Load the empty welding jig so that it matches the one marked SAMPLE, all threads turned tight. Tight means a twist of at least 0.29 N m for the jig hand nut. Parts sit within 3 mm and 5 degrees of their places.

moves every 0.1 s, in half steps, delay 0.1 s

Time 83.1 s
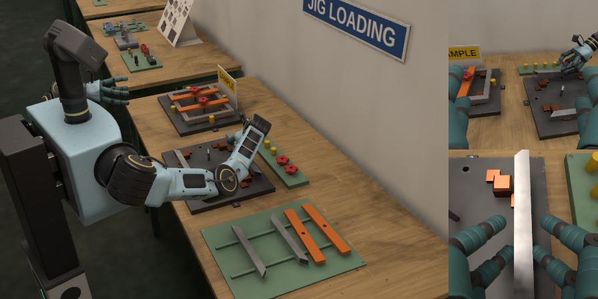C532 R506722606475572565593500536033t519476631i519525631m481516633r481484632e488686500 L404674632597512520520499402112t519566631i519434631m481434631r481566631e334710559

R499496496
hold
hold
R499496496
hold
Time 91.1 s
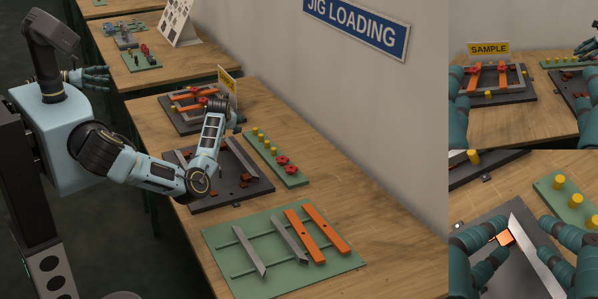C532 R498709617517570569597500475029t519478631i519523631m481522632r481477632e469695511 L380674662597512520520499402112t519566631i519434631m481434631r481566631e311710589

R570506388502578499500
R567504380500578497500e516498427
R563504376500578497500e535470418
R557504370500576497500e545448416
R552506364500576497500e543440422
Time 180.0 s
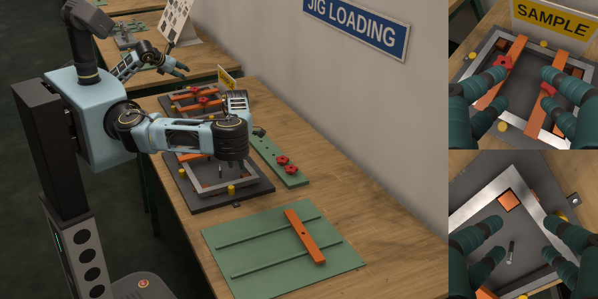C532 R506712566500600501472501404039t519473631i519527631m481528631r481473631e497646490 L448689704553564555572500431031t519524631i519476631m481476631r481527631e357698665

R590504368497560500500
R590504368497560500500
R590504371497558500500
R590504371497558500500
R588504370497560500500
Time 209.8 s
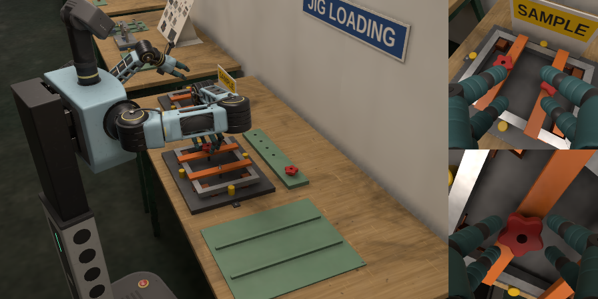C532 R477721606500600500581500442043t519472631i519531632m481531631r481467632e502652535 L448689704553564555572500431031t519524631i519476631m481476631r481527631e357698665

Rt500508500i500493499m500494501r500508499
Rt500509501i500492500m500496502r500508500
Rt500509501i500493500m500496502r500507500
Rt500509500i500493500m500495501r500506500
Rt500511499i500492499m500493500r500507500
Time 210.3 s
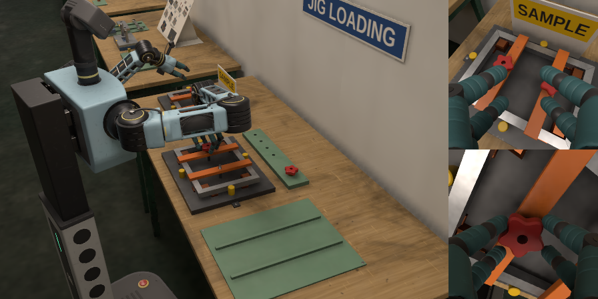C532 R477721607500600500581500442031t519479632i519526632m481527632r481474632e501652535 L448689705553564555572500431031t519524631i519476631m481476631r481527631e357698665

Rt500512498m500492499r500507500
Rt500514496m500492499r500507500
Rt500517494m500492499r500507499
hold
Rt500517493r500506498
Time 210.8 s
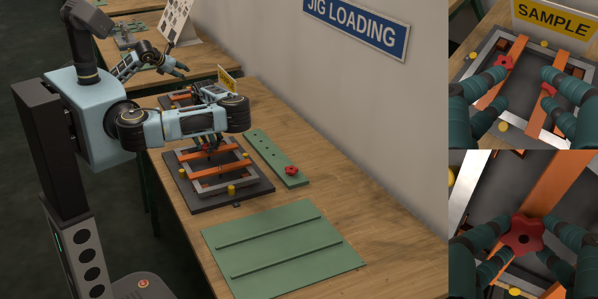C532 R476721607500600500581500442028t519482633i519527633m481521632r481483632e501652535 L448689705553564555572500431031t519524631i519476631m481476631r481527631e357698665

hold
hold
R502500496500540500500t499506498i500489497m500490497r500506498
R502500496500578500500t499509497i500483495m500485495r500511496
R500500497500596500500t499514495i500478493m500480493r500516494
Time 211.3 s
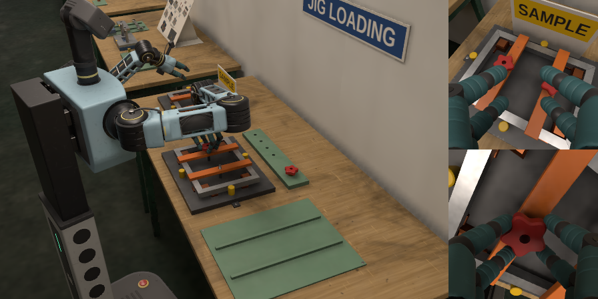C532 R476721607500600500578500438028t519483632i519528633m481522633r481484631e501652536 L448689705553564555572500431031t519524631i519476631m481476631r481527631e357698665

R500500500500590500500t500518493i500476492m500479492r500519492
R502500499500580500500i500475491m500488495r500519491
R500498497500572500500t500517494i500476492m500490496r500517493
R500498497500568500500t500516494i500477492m500491496r500515493
R500498497500566500500e498492504
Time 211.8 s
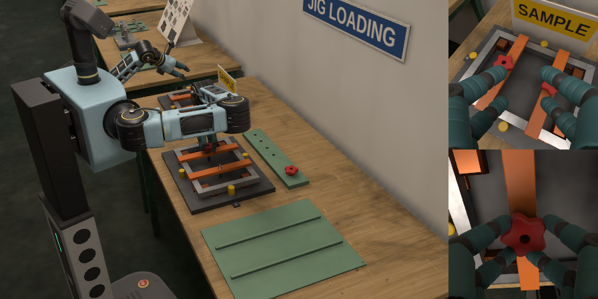C532 R476721608500600500524500403027t519483632i519527632m481510629r481486631e501652536 L448689705553564555572500431031t519524631i519476631m481476631r481527631e357698665

R500498497500566500500
R500498497500566500500
R502498496500566500500
R502498496500566500500
R500498497500568500500
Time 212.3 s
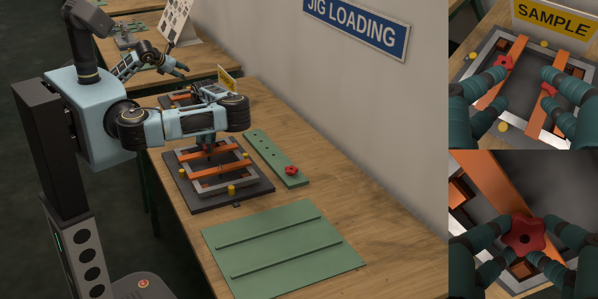C532 R476721608500600500475500403028t519483632i519527632m481510629r481486631e501652536 L448689705553564555572500431031t519524631i519476631m481476631r481527631e357698665

R500498497500568500500
R500498497500566500500
R500498497500566500500
R500498497500566500500
R500498497501568502500
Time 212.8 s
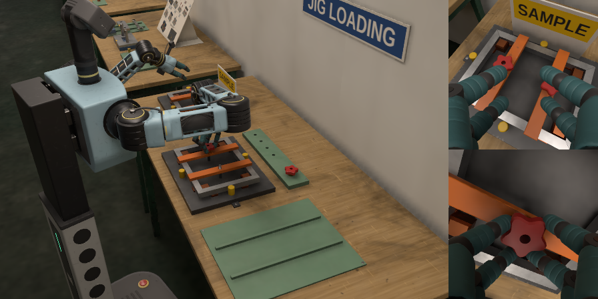C532 R477721608500600500432500427028t519483632i519527632m481510629r481487631e501652537 L448689705553565555572500431031t519524631i519476631m481476631r481527631e357698665

R500498497501568502500
R500498497501566502500t500517493i500476492m500489495r500514494
R500498497500554500500t500519492i500475491m500486493r500512495
R501498494500540500500t501521491m500482491
R500500493500530500500t501523491i500475491m500479490
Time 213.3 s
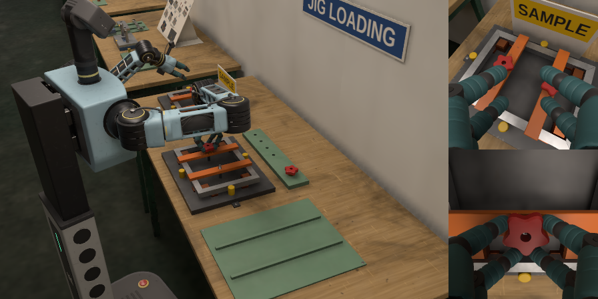C532 R477721609500600500406500466028t518480633i519524632m481514630r481492629e501653537 L448690705553565555572500431031t519524631i519476631m481476631r481527631e357698665

R500500493500526500500t501525490m500477489
R500500493498524501500i499475491m500477488r499508497
R500500493498524501500i499475491r499507497
R499498496500496500500
hold
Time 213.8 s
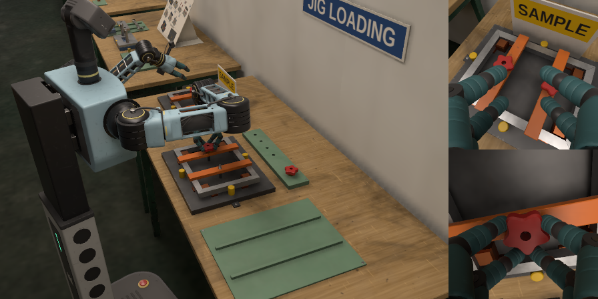C532 R477721609500600500401500483028t518479633i519523631m481514630r481494628e501653537 L448689705553565555572500431031t519524631i519476631m481476631r481527631e357698665

hold
hold
hold
R499498496500500500500i499475491m499479489r499506498
hold
hold
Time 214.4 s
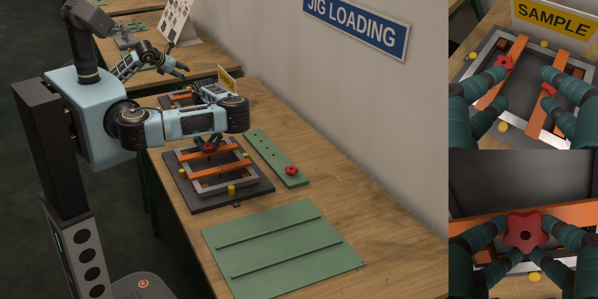C532 R477721609501600500403501478028t518480632i519523632m481512630r481493629e501653537 L448689705553565555572500431031t519524631i519476631m481476631r481527631e357698665

hold
Rt500520492i499480493m499483491r499505498
Rt500508498i500492498m500493497r500502499
Rt500499500i500501500m500501500r500499500
Rt500497500i500503500m500503500r500497500
Rt500495500i500505500m500504500r500495500
Rt500487498i500515499m500518500r500476501
R500500497i500512499m500520500r500475501
Rt500494499i500505499m500514501r500482501
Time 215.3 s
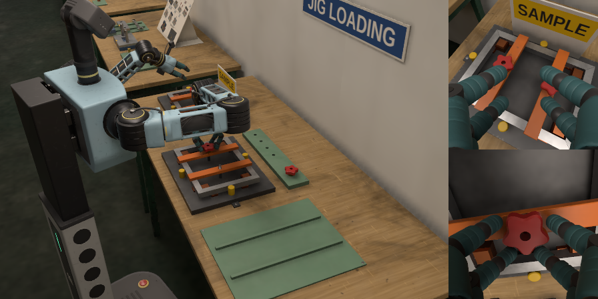C532 R477721609501600500402501478048t518469632i519533632m481523630r481480630e501653537 L448689705553564555572500431031t519524631i519476631m481476631r481527631e357698665

Ri500498500
Rt500501500i500496500
hold
hold
R498486497502502499500
R499472496
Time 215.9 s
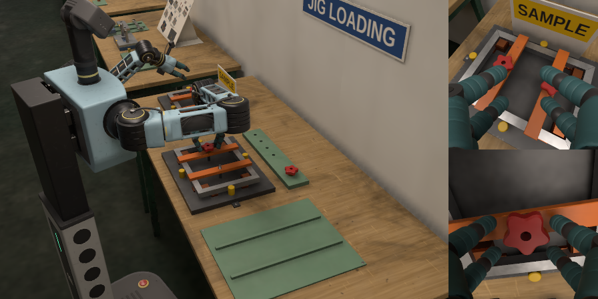C532 R477721609501600500402501478051t518466631i519534631m481533631r481468631e501653537 L448689705553564555572500431031t519524631i519476631m481476631r481527631e357698665

R504450495500500500500
R514436492500492500500
R540438484500478500500
R567454474500464500500
R598476461500448500500
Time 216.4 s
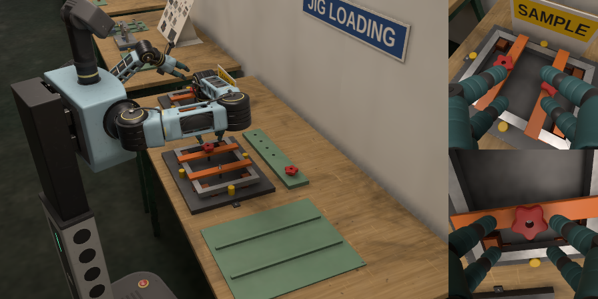C532 R480711608501600501403501474051t518466631i519533631m481533631r481468631e502649534 L448689705553564555572500431031t519524631i519476631m481476631r481527631e357698665

R618494455500436500500
R631502450500428500500
R633504449500426500500
R633504449499426498500
R633504449500426497500
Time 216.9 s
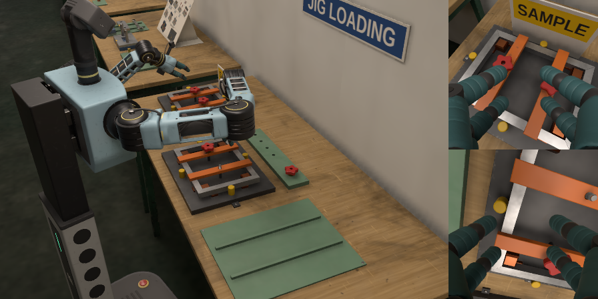C532 R505708599499600501426500433051t518466631i519533631m481533631r481468631e503649521 L448689705553564555572500431031t519524631i519476631m481476631r481527631e357698665

R634504450500426497500
R634504450500426497500
R633506451500428497500
R625510452499432496500
R604522460499442496500
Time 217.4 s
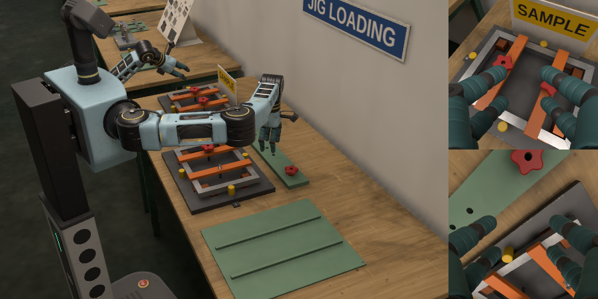C532 R535709588498600501474500403051t518466631i519533631m481533631r481468631e503651517 L448689705553564555572500431031t519524631i519476631m481476631r481527631e357698665

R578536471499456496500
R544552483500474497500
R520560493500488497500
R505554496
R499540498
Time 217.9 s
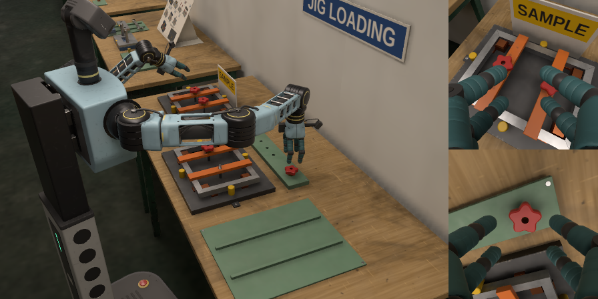C532 R551718581499600500505500400051t518466631i519533631m481533631r481468631e503655522 L448689705553564555572500431031t519524631i519476631m481476631r481527631e357698665

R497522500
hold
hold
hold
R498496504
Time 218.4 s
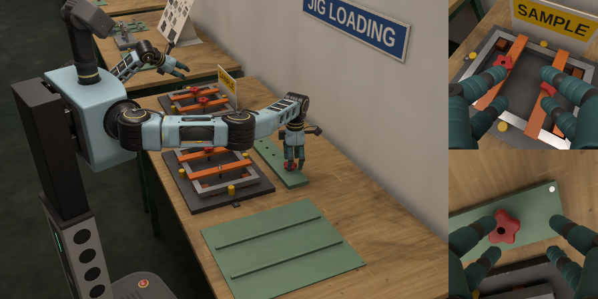C532 R551724582500600500505500400051t518466631i519533631m481533631r481468631e503657522 L448689705553564555572500431031t519524631i519476631m481476631r481527631e357698665

R497494512500502500500
R496494525499506498500
R497496534499508498500
R496500532
R498502524502504499500
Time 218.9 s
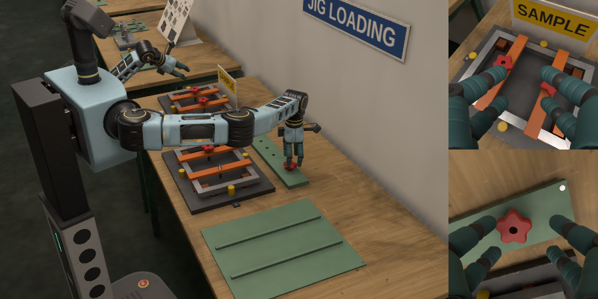C532 R551723586500600500502500400051t518466631i519533631m481533631r481468631e503657526 L448689705553564555572500431031t519524631i519476631m481476631r481527631e357698665

R497502512
hold
hold
hold
hold
R499506498
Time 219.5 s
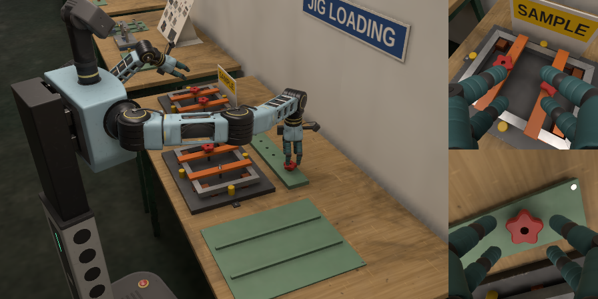C532 R551723589500600500500500400051t518466631i519533631m481533631r481468631e502658529 L448689705553564555572500431031t519524631i519476631m481476631r481527631e357698665

R500514497498500501500
R500524497
R499528496
R498528497
R498524497
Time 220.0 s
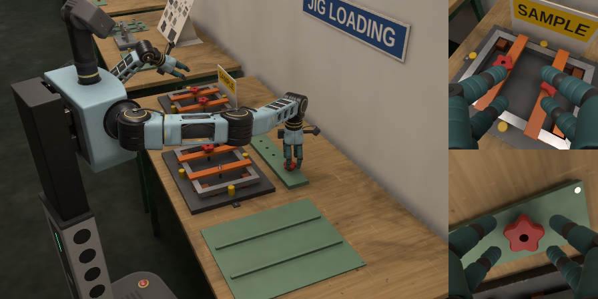C532 R551728589500600500500500400051t518466631i519533631m481533631r481468631e502659531 L448689705553564555572500431031t519524631i519476631m481476631r481527631e357698665

R499518498
R499512498
R497506500
hold
hold
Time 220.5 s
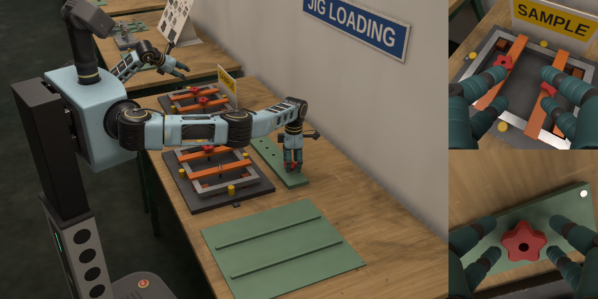C532 R552731589500600500500500400051t518466631i519533631m481533631r481468631e502661532 L448689705553564555572500431031t519524631i519476631m481476631r481527631e357698665

hold
Rt500506500i500494500m500494500r500506500
Rt500512500i500488500m500488500r500512500
Rt500512500i500488500m500488500
Rt500512500i500488500m500488500r500512500
Rt500501499i500498499m500498499r500501499
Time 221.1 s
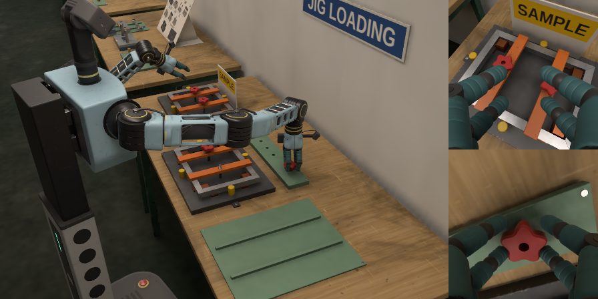C532 R551731589500600500500500400028t518478631i519523631m481524632r481477631e502661532 L448689705553564555572500431031t519524631i519476631m481476631r481527631e357698665

Rt500503498i500493497m500490496r500509497
Rt500508496i500485494m500480493r500518493
Rt500513495i500479491m500474490r500525490
Ri500484493m500475490r500525490
Rt500505498i500490495
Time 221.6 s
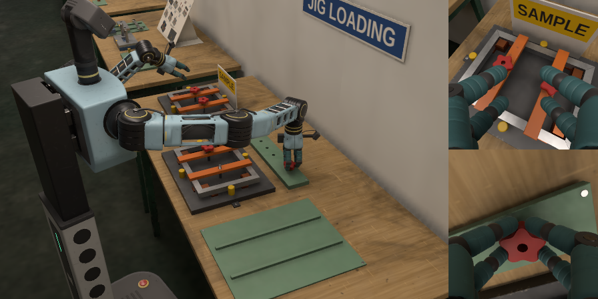C532 R551731589500600500500500400004t518488627i519508626m481522631r481477631e502661532 L448689705553564555572500431031t519524631i519476631m481476631r481527631e357698665

R498496497t500501500i500498499m500479492r500521492
R498488497t500497501i500502501m500484494r500517494
R498474497
R499450498t500499500i500500501m500483494r500519493
R498428497502500499500t500501500i500497499
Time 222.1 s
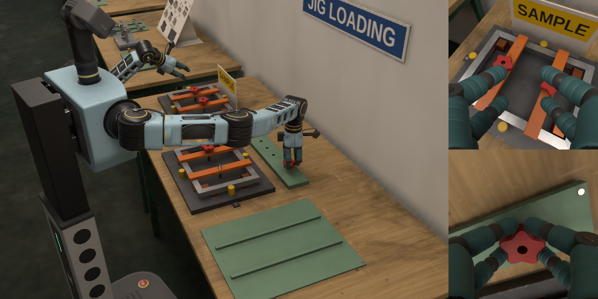C532 R551729589500600500500500400005t519488627i519509626m481521631r481477631e502661531 L448689705553564555572500431031t519524631i519476631m481476631r481527631e357698665

R492412499502496499500t500502500i500495498m500481493r500520493
R482406496500490500500t500503499i500493497m500479492r500523492e506454481
R458420493500470500500t500504498i500492496m500477490r500525490e505458466
R430442489498448501500
R398470485498422501500m500477490
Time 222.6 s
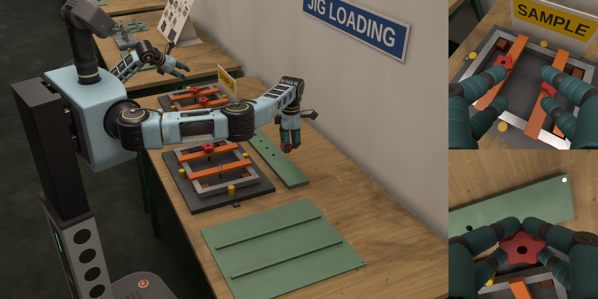C532 R547711588501600500511500401001t519490627i519507626m481521630r481477631e503652526 L448689705553564555572500431031t519524631i519476631m481476631r481527631e357697665

R376486481498406501500
R362496479498396501500
R357498480500392503500
R356500481498392504500
R356502481498392504500
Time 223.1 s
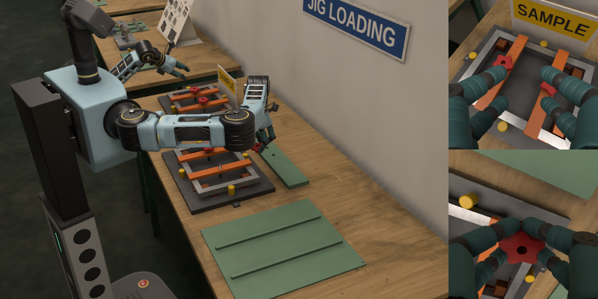C532 R520708585502600500575499434001t519490627i519507626m481521630r481477631e503650510 L448689704553564555572500431031t519524631i519476631m481476631r481527631e357697665

R360504480498394504500e496498478
R368506481500400503500e497496490
R392516484500418503500
R417528488498440504500
R453534492498464504500t500502499
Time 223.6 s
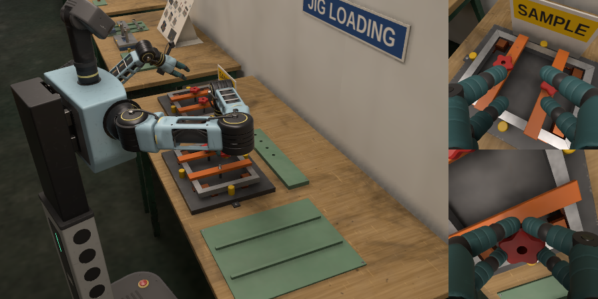C532 R492710581502600501600498500001t519490627i519507626m481521630r481477631e502650505 L448689705553564555572500431031t519524631i519476631m481476631r481527631e357698665

R478530496i500494497
R492520499
hold
R498502497
hold
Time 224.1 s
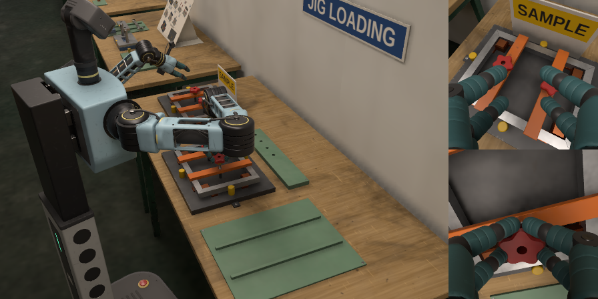C532 R488715581500600500599500512001t519490627i519507626m481521630r481477631e502652506 L448689705553564555572500431031t519524631i519476631m481476631r481527631e357698665

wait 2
R500502500
R500504503
R500506503
R500508503
R498510501
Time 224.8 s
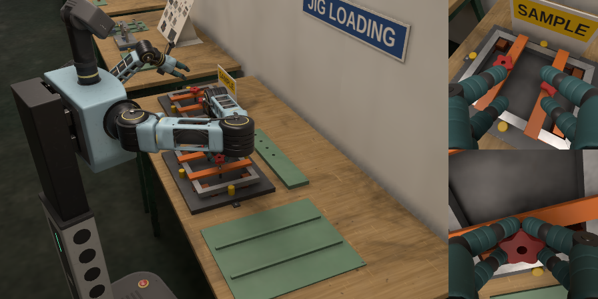C532 R488716581500600500599500511001t519490627i519507626m481521630r481477631e502652507 L448689705553564555572500431031t519524631i519476631m481476631r481527631e357698665

R498512501
R497512500
R499512498
R499510498r500526489
R499508498
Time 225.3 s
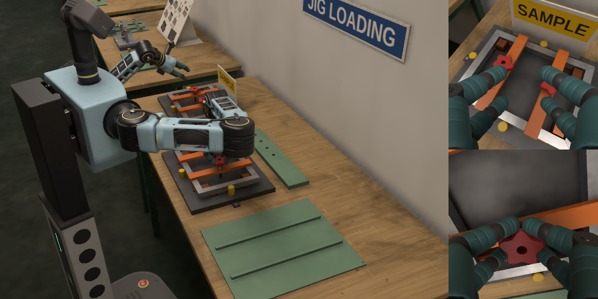C532 R488719582500600500599500511001t519490627i519507626m481521630r481477631e503653507 L448689705553564555572500431031t519524631i519476631m481476631r481527631e357698665

hold
hold
hold
R503500498502548499500t500502500
R506500498502596499500
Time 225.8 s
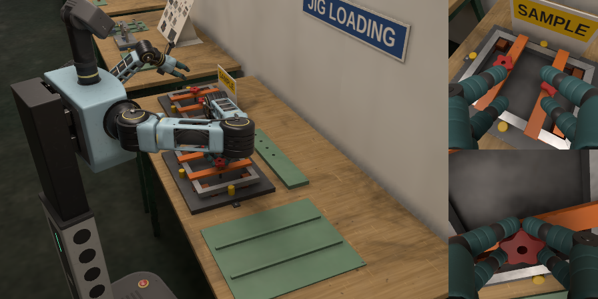C532 R488720582500600500599500511001t519490627i519507626m481521630r481477631e503654507 L448689705553564555572500431031t519524631i519476631m481476631r481527631e357698665

R509500496502632499500
R509500496502632499500t500502499e499500496
R505500496500594500500
hold
hold
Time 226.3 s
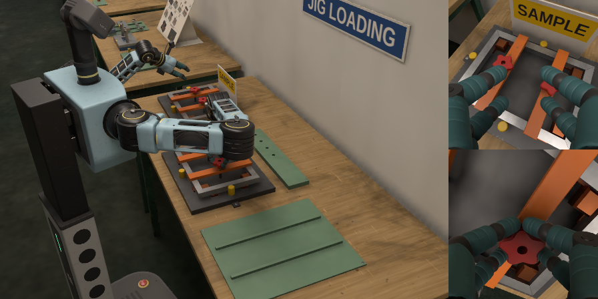C532 R490720581500600500577500436001t519490627i519507626m481521630r481478630e502654506 L448689704553564555572500431031t519524631i519476631m481476631r481527631e357698665

hold
hold
Rt500491500i500504499m500506500r500493500
Rt500492499
Rt500492499i500504499
Rt500491501i500504499m500506500r500493500
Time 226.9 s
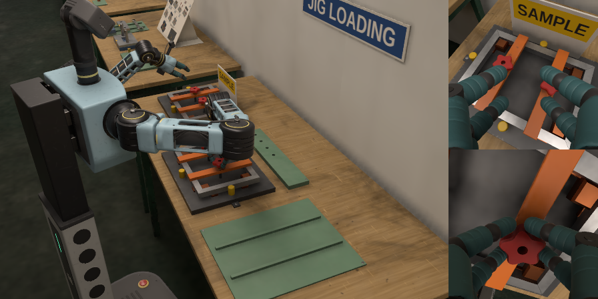C532 R490720581500600500573500431009t519484627i519510626m481524630r481474630e502654506 L448689704553564555572500431031t519524631i519476631m481476631r481527631e357698665

Rt500492503i500509503m500504500r500498500
Rt500494504i500509503m500502501r500500501
Rt500496503i500509503r500502501
Ri500509503
Rt500498501m500499500
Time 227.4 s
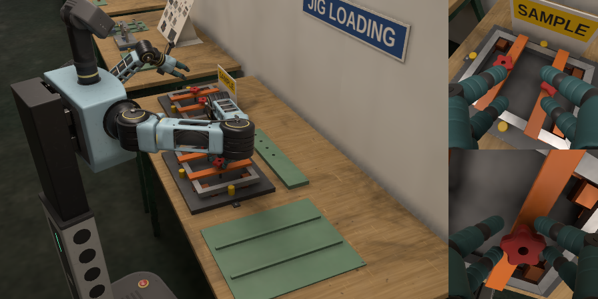C532 R490720581500600500573500432030t519474630i519519628m481529631r481470631e502654506 L448689705553564555572500431031t519524631i519476631m481476631r481527631e357698665

Ri500505502
Ri500504502
Ri500503501
hold
R502500499
R517500500
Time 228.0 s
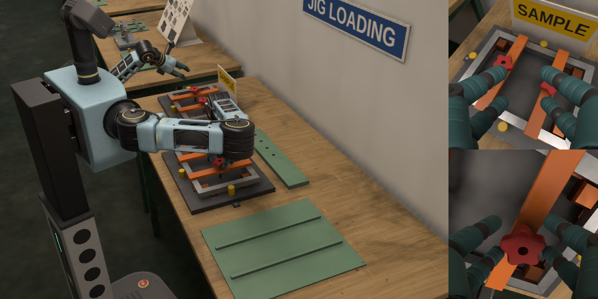C532 R490720581500600500573500432040t519472631i519528631m481529631r481471631e502654506 L448689705553564555572500431031t519524631i519476631m481476631r481527631e357698665

R531500505
R532500524
R524500540r500504499
R495500528r500507499
R463500500r500509498
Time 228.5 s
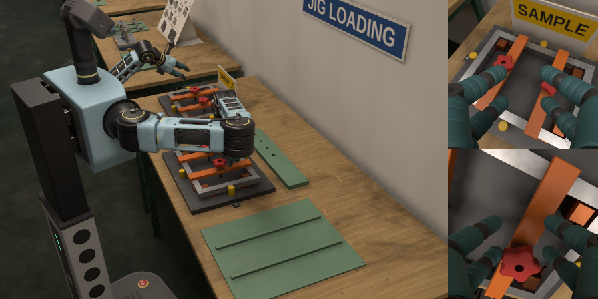C532 R495720586500600500573500432040t519472631i519528631m481529631r481470631e503654509 L448689705553564555572500431031t519524631i519476631m481476631r481527631e357698665

R435498458r500502499
R424498429r500499500
R434500419r500497501
R460500430500502500500r500497501
R499500461i500498500m500499500
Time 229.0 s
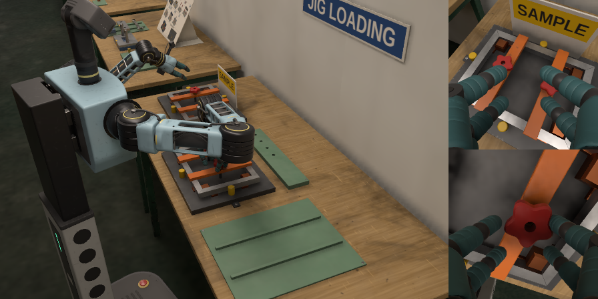C532 R483720576501600501573500432043t519472631i519531631m481529631r481473631e502655503 L448689704553564555572500431031t519524631i519476631m481476631r481527631e357698665

R535500497
R562500539
R574500568e514496561
R565500576t500507499e514496571
R539498568t500509499e511494563
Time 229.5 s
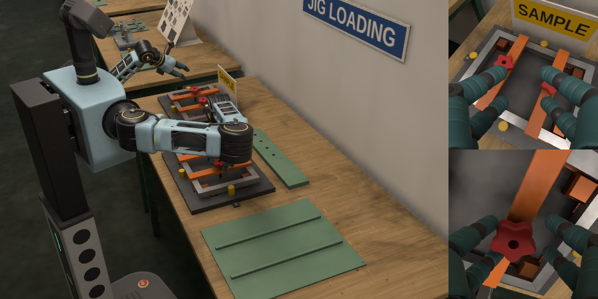C532 R491720580500600500573500432043t519470631i519529631m481529631r481469632e502655503 L448689705553564555572500431031t519524631i519476631m481476631r481527631e357698665

R499498536t500503500
R463498500t500499500r500502500
R435498458t500496500
R425500431t500497500
R435500421
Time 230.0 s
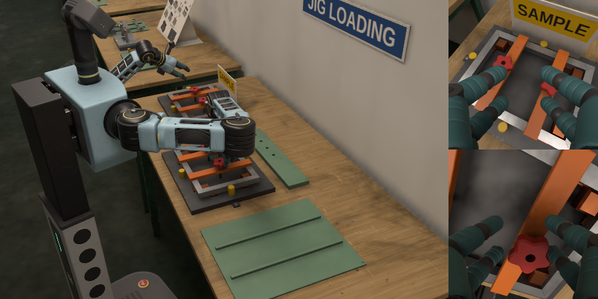C532 R488720583501600500573500431040t519472631i519529631m481533632r481470631e503654509 L448689705553565555572500431031t519524631i519476631m481476631r481527631e357698665

R459500429
R498500460i500498500
R535500497
R564500540
R574500568
